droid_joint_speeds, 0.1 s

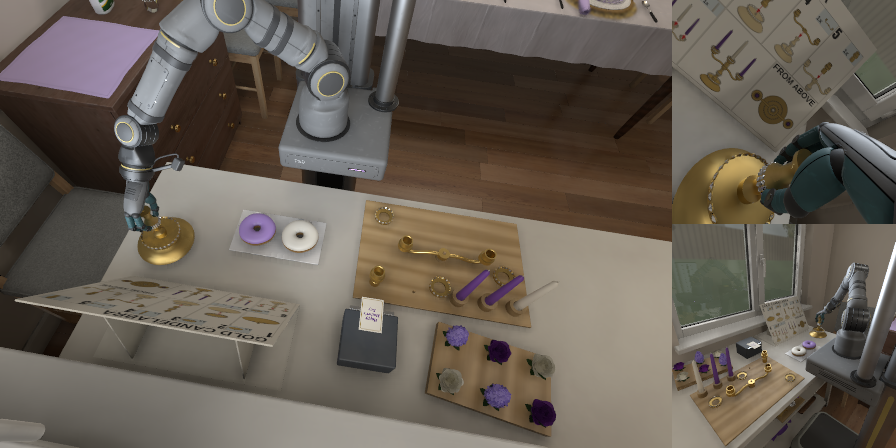R joints 64 41 12 97 49 25 -90, 415 -357 884, 0 0 -100, 99 -15 0, 25, tips 11 19 104, 18 57 105, 3 57 105. Torso joints 576. Base. Camera 775 108 1597, -52 -3 -86, -15 99 5

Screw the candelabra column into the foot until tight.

[-0.87, -0.25, -0.66, 0.36, 0.39, -0.90, 1.32, 0.87, 0.000, 0.000, 0.000, 0.000, 0.000, 0.000, 0.000, 0.000, 0.000, 0.000, 0.000, 0.000, 0.00]
